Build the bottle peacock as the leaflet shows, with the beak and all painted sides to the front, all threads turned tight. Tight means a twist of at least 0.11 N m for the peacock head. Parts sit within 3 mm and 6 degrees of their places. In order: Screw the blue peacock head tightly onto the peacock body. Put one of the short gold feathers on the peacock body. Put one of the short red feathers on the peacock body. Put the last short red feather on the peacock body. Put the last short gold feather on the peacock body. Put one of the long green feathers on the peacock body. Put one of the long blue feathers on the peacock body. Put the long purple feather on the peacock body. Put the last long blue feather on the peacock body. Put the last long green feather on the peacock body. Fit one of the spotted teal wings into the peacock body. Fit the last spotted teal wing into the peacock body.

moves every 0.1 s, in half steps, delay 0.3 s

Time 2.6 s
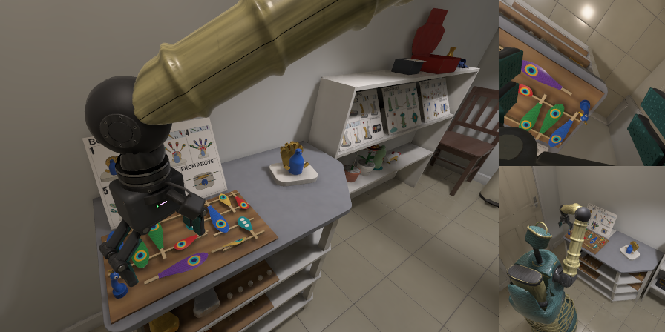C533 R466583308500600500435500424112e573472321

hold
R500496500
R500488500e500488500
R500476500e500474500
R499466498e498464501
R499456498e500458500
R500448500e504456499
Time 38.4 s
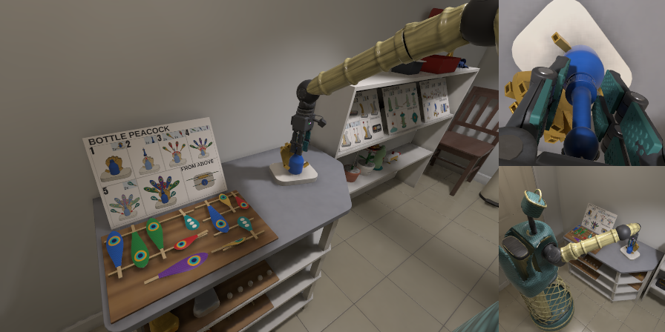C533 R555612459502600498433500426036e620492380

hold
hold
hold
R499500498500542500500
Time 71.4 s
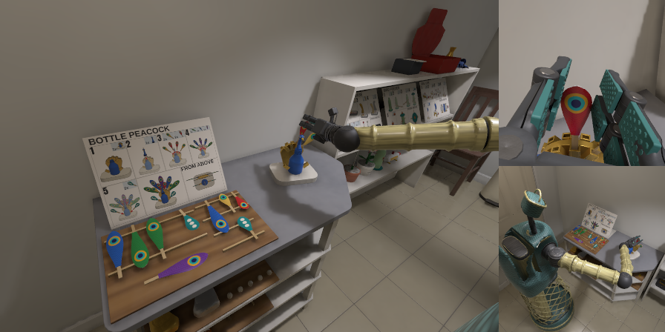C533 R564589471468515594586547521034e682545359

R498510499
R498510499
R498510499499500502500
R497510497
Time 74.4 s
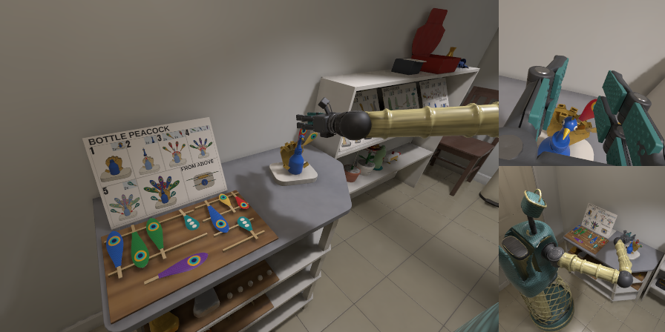C533 R554578452460531586589489545040e686535356

R450496445505464443500e474456517
R451500447506462445500
R451506447506460447500
R453510448505458449500
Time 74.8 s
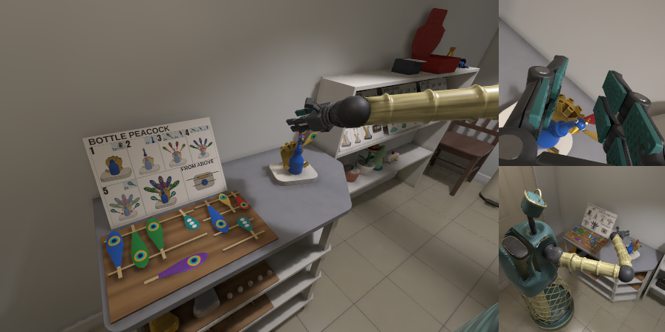C533 R543575441456545577560451563040e682525359

R453514446503456450500
R453520448503454450500
R456526452504454451500
R459532453504452453500
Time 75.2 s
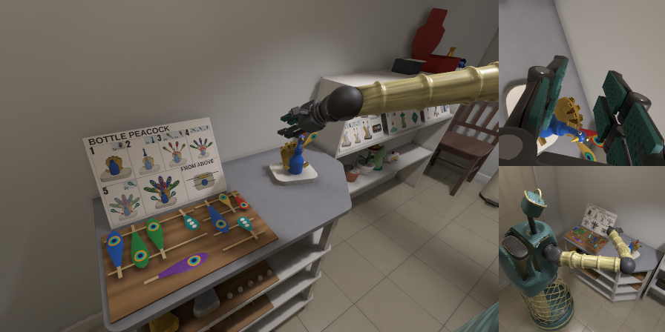C533 R533577429454560566514432572040e674514363

R461538454505450455500e430444519
R462544458503448456500e427448520
R465548462501448458500
R467552463502446460500
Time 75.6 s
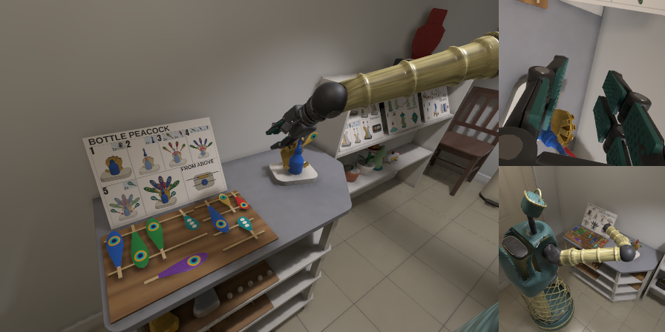C533 R524584418458574552464434565040e661499367

R472556464502446460500
R475558469500444463500e418476518
R476560473499442465500e423492521
R479564475500442467500
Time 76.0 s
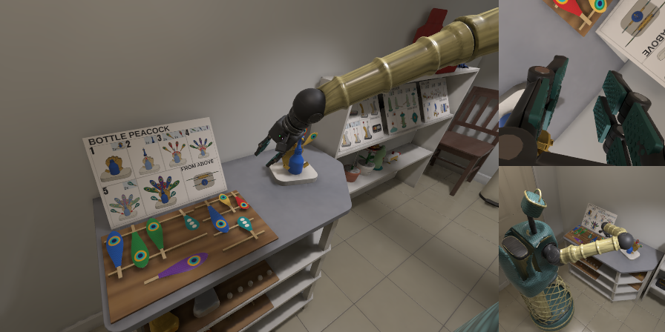C533 R516595410465586538423451540040e643489372

R479564475500440469500
R481566474499438471500
R481566476499438473500
R482568478498438476500
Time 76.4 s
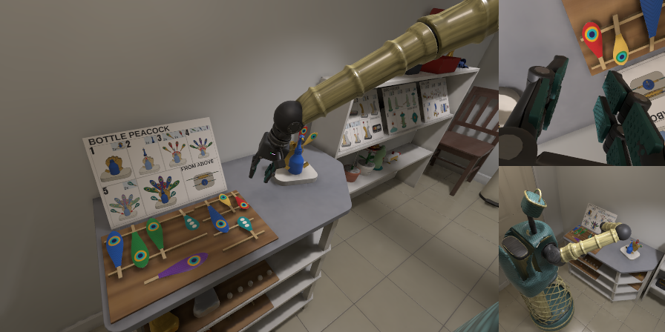C533 R511609404475594524403474501040e625485376

R482566480496440478500
R487560483497446480500
R491548490498456486500
R495536495498468492500
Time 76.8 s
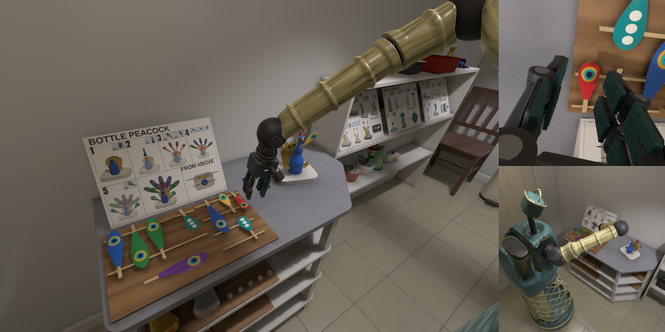C533 R507624399486598513411493456040e610490381

R498528499499480496500
R500514500499490498500
R500504500
hold
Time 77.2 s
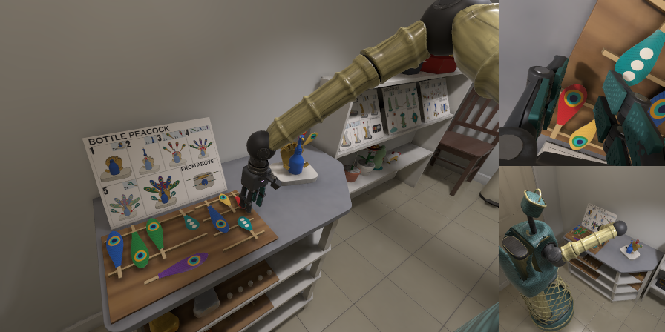C533 R505634397492599508428500431040e601498384

hold
R499508502503500503500
R499518504505500505500
R499522504
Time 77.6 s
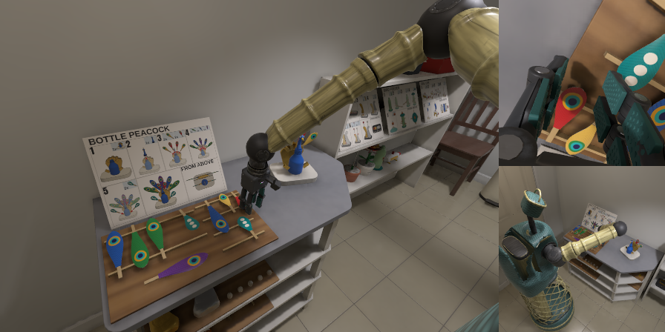C533 R505636397492599507430500429040e601500384

R497520503
R498514501
R499508498
hold
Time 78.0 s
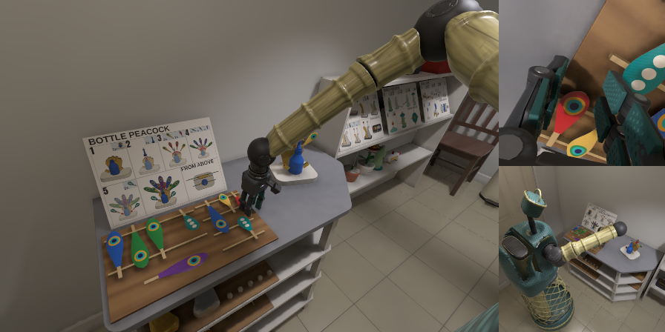C533 R505639398490599510430500429040e600501385

R500502500
R498500501500500500482
hold
hold
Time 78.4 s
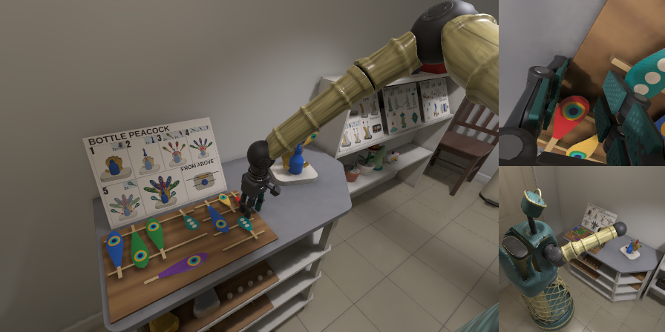C533 R505641398490599510430500429040e599503385

hold
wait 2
R500488500
R500474500502502501500
R499464498505514503500
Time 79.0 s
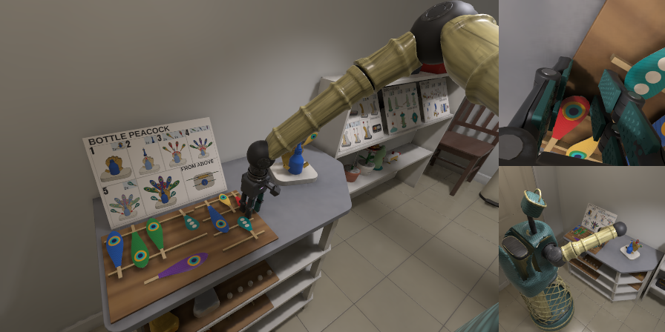C533 R505641398490599509430500429031e599503385

R499460498507528504500
R499450502513544509500
R501444502516556514500e512454482
R503440505515558519500e521464484
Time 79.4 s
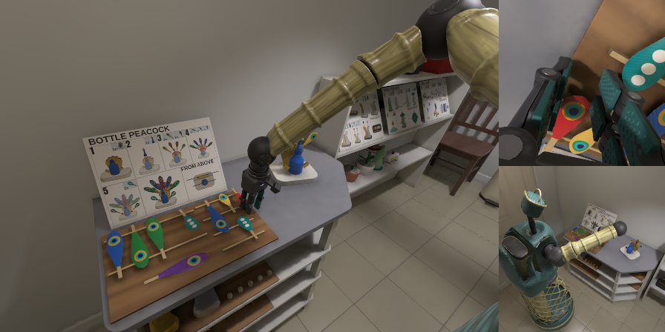C533 R505637398490599512427500432031e600499384

R505438511516560521500e527470486
R509442518516560523500e535482491
R511448524515558527500e542494495
R515450531516556529500e549504497
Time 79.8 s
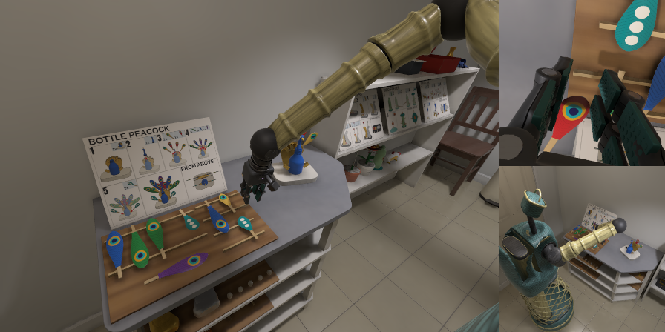C533 R505624399487595527406497465031e603490381

R520454536515556531500
R523460539516554535500
R522462544516554537500
R524466545515552540500
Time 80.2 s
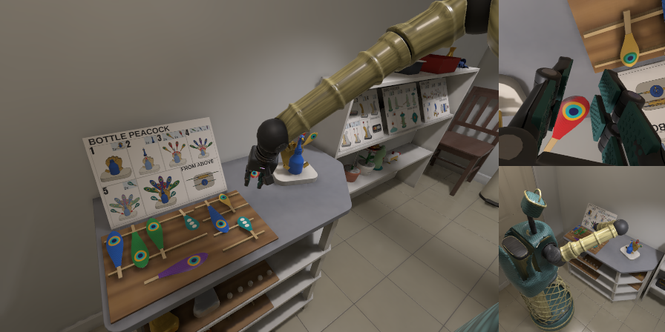C533 R508612404484588544402479507031e612488379

R524466545513550542500e561548504
R526468545514546544500
R527470547514544546500
R525472547515542548500
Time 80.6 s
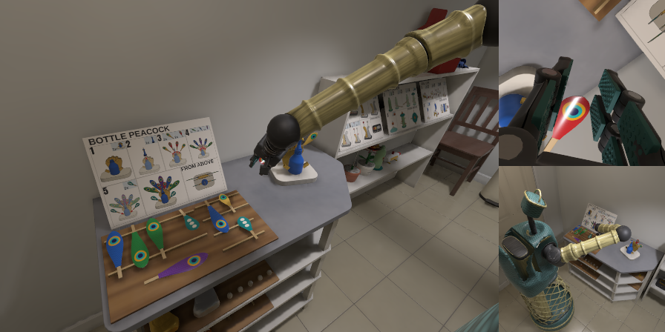C533 R513603414482578561423451540031e624493379

R525472549515542550500
R527474549513538550500
R527474549514536552500
R525474549515534556500
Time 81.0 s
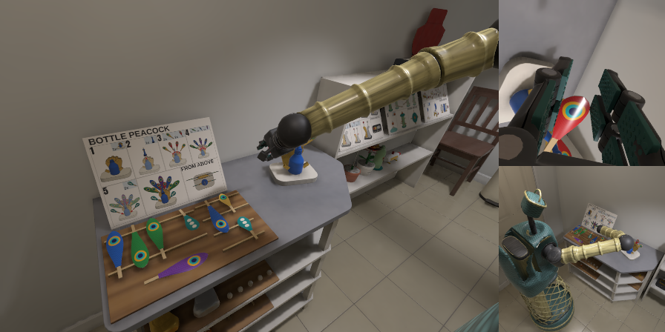C533 R518596424481564574462425555031e637504379

R525474549513532557500
R527476549513528558500
R527476549514524560500
R529476548514522560500
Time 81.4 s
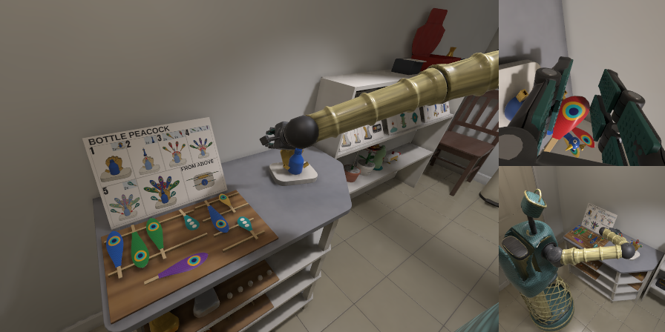C533 R524590435480548585511415551031e646515379

R529476548514520560500e530556490
R527478549514516560500
R528480551513514558500
R531486554509510543500
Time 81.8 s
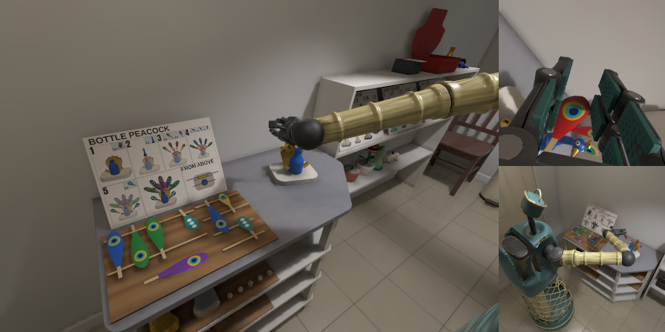C533 R531584446480531593557427536031e654526377

R533496553507504525500
R522510536503500512500
R512522515
R505516505
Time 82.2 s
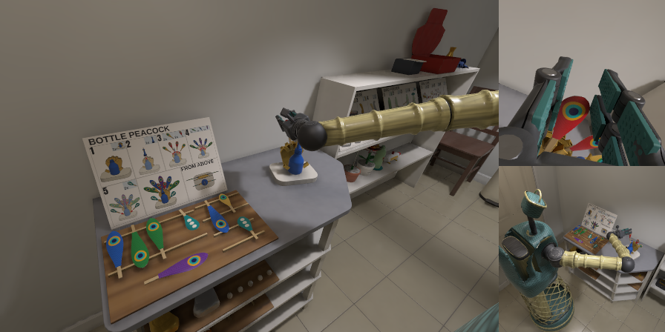C533 R537579458482514597586454523031e660535375

R501506502
hold
hold
hold
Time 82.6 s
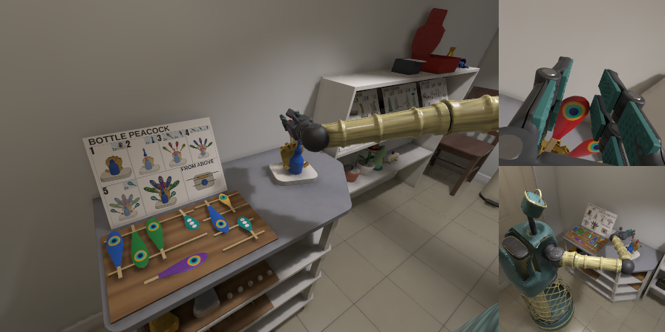C533 R541582463481512597588458522031e661537374

hold
R497498497
hold
hold
hold
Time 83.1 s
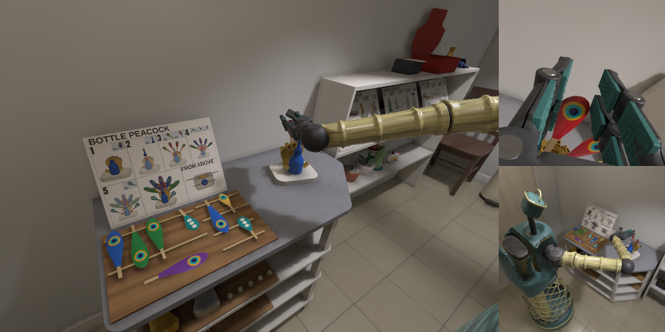C533 R541582463481512597588458522031e661537374

R498500501
R499502504
R500504508
R498504509
R498504509500502500500
R500506506
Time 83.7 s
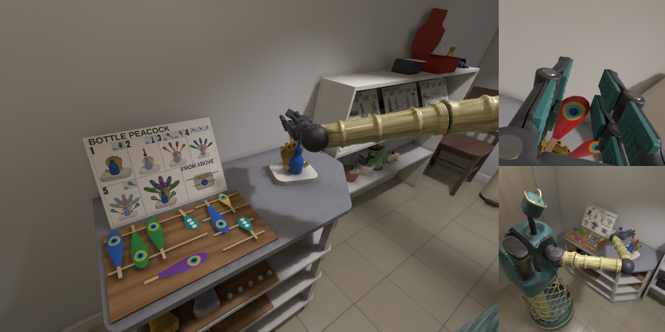C533 R541583463481512597588458522031e661537374

R501508502
R502510499
R502510499
R502510499
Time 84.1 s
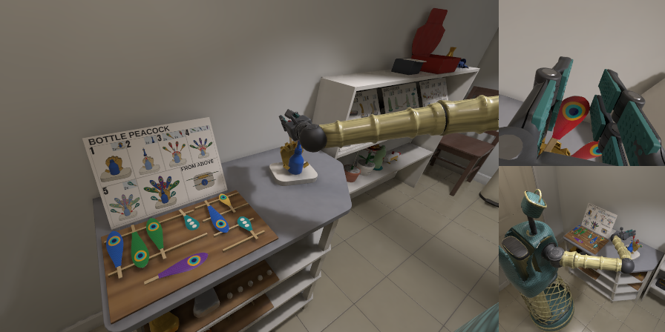C533 R541584465482512598588458522031e660537375

R501510498
R501510498
R502508499
R502508501
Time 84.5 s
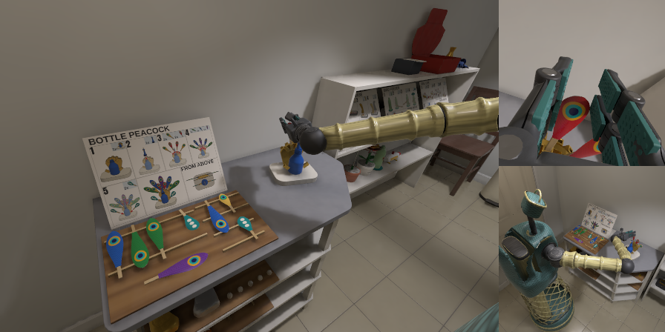C533 R541586466482512598588458522031e660538375

R502510499
R502510499
R502510499
R500508500
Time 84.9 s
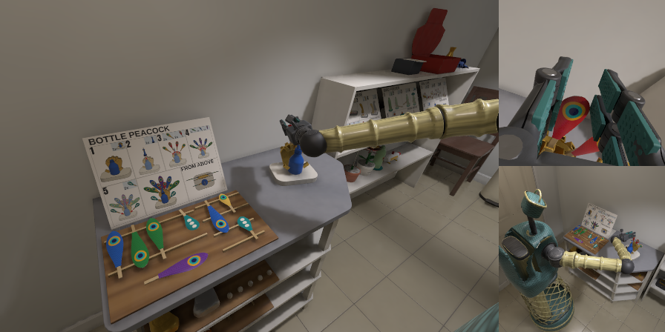C533 R542589466482512598588458522031e660539375

R500506500
R501506498
R502508499
R500500500
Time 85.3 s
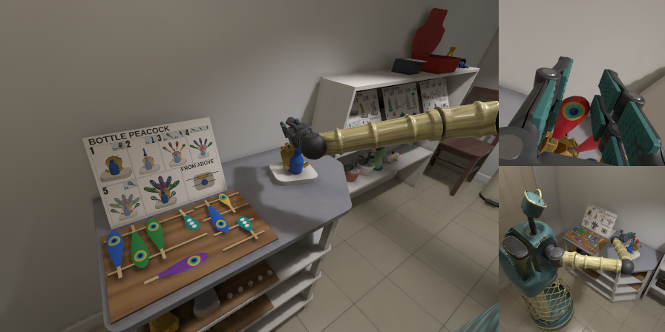C533 R542591466482512598588458522031e660540375

hold
hold
hold
hold
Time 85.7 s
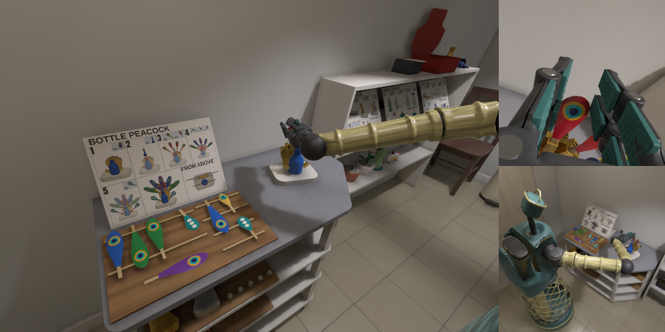C533 R542591466482511598588458521031e660540375

R500500500500500500500
R499500498500500500510
hold
hold
hold
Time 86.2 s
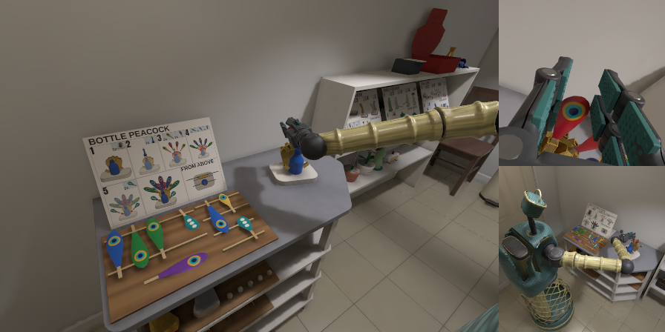C533 R542591466482512598588458522031e660540375

R497498497498500501500
R492494479491500498500
R485494459482500496500
R457510441467502494500
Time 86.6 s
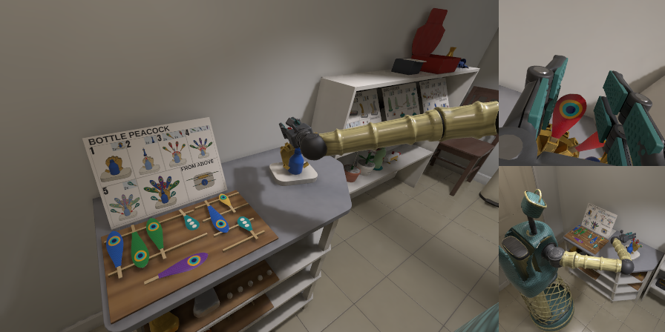C533 R543591466482512598588459522041e660540375

R429530434455502493500
R411546437448502491500
R407550438446502490500
R409550439446502492500e412484534
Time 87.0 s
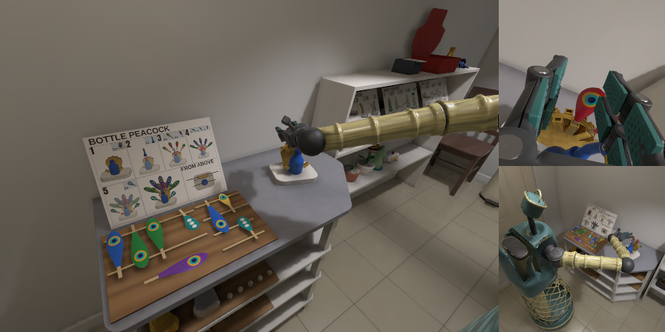C533 R536593456483530594587461529041e658537375

R409550439446502492500e407492531
R407552440446502492500e400494529
R408552444448500491500e399506525
R410550443448500491500e398512521
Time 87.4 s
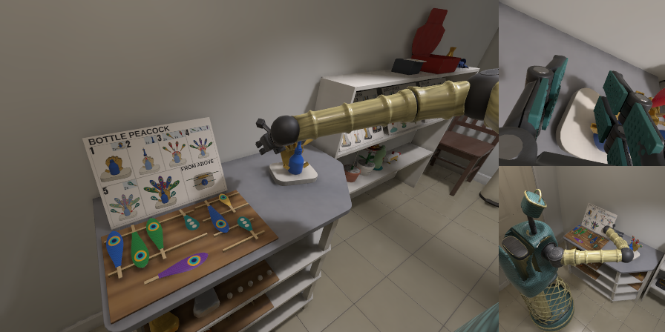C533 R516604442487565574586469542041e641532383

R410554441446502492500e397524517
R410556443446502492500
R413558445448502491500
R429556453455500493500
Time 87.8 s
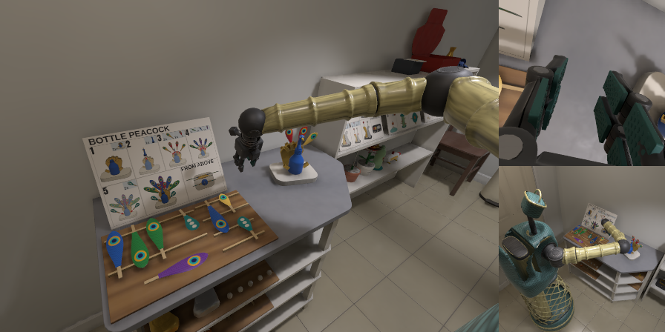C533 R496616430493590543584482551041e619533388

R449552464464500495500
R474542480476502496500
R492530492487502497500
R499516498494500500500
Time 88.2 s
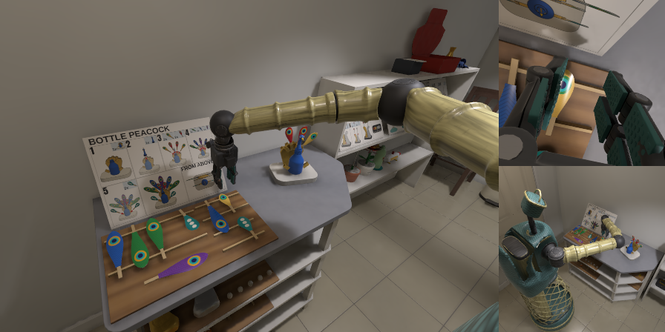C533 R479629418500600508584496554041e596541390

R500504500
hold
hold
hold
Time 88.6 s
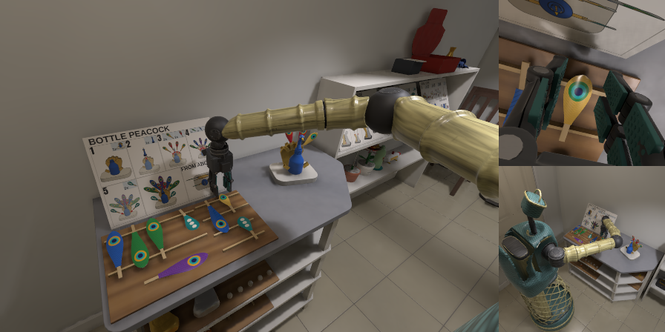C533 R477634417501600498584500554041e590546390

hold
hold
R502500501
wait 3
R498510499
R498520499
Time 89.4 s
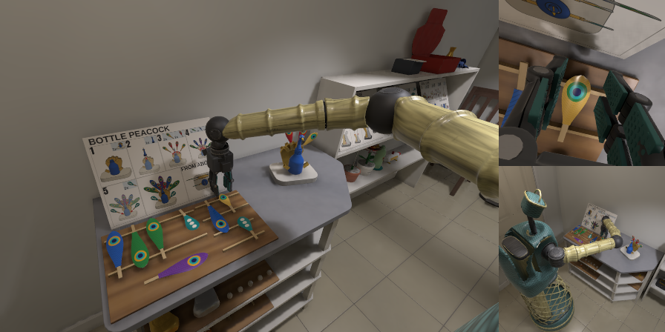C533 R477634417501600498584500554041e590546390

R498524499e499520498
R499522498
R501516498
R500508500
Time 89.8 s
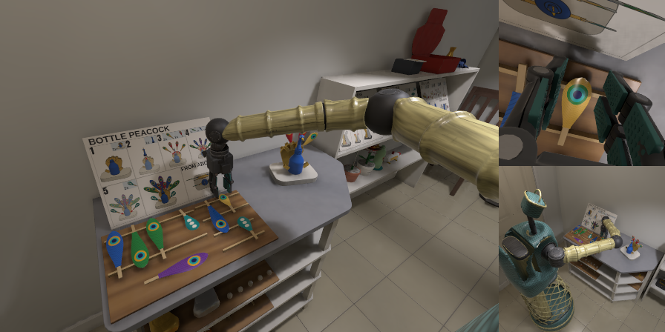C533 R477637417501600498584500554041e589547390

hold
hold
R499500498500500500490
R499500498500500500483
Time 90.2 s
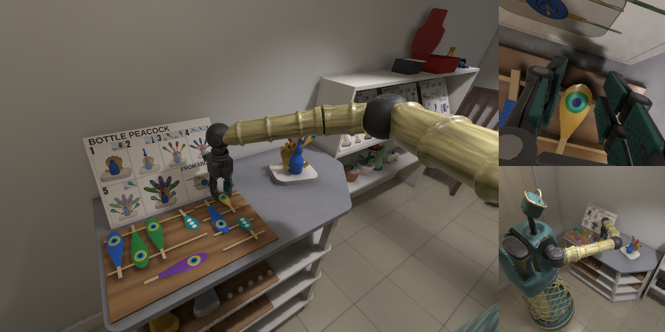C533 R477640417501600498584500554041e589550389

hold
hold
hold
hold
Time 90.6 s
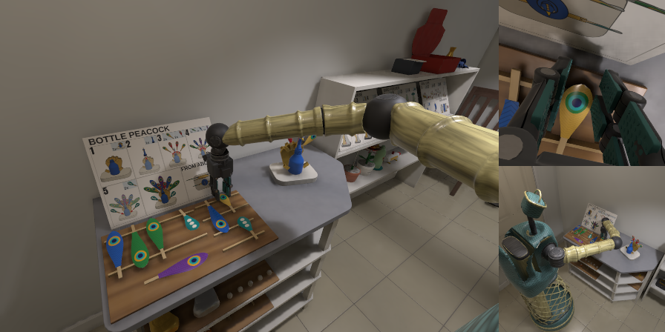C533 R477640417501600498584500554033e589550389

R500488500
R500474500502500501500
R501462504510496506500
R508454508519488509500
R525446524531480517500
R540440541544476524500
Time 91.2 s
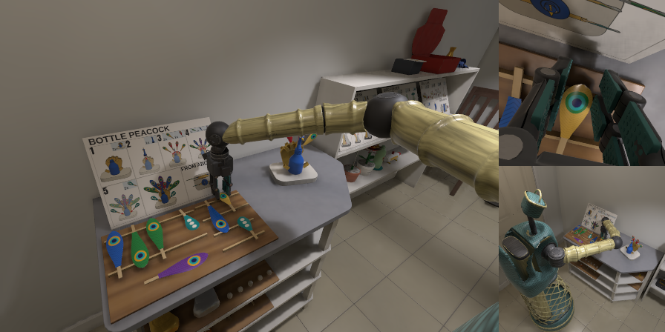C533 R477638417501600499584500554033e590549390

R553438552549476528500e621472495
R556440554551480528500e623486488
R559442557554486525500e613496482
R559442559558490522500e604502479
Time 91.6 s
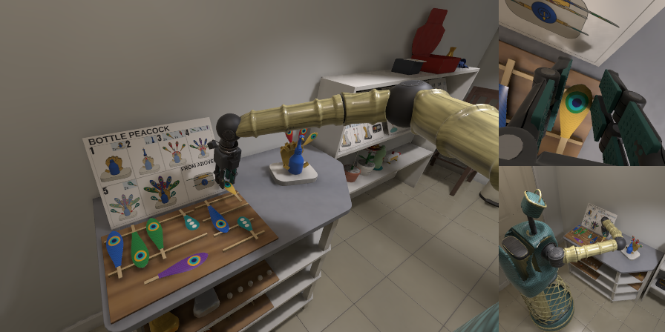C533 R482626422487597522577495564033e605540390

R561442558560496517500e591512478
R563440560561502513500
R564442562562508506500
R564446562562510500500
